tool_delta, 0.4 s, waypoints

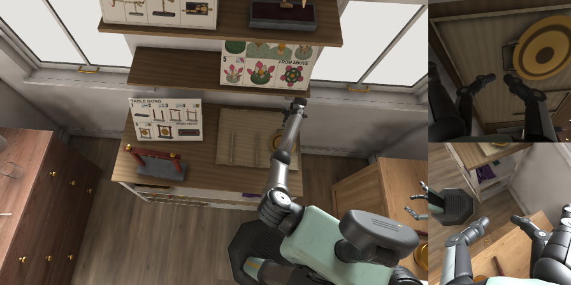R 905 1168 191, -41 78 47, 55 -20 81, 38, tips 0 -29 145, 23 102 129, 0 27 147, -23 100 131. L 434 1384 726, -11 99 -3, -25 -5 -97, 13, tips 0 16 145, 23 -103 129, 0 -14 146, -23 -103 129. Base. Camera 1479, 0 92 39, 100 0 0

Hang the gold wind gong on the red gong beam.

R500500500500500500501t500500500i500500500m500500500r500503497 L496501510493512483500t500500500i500500500m500500500r500500500 B500500500
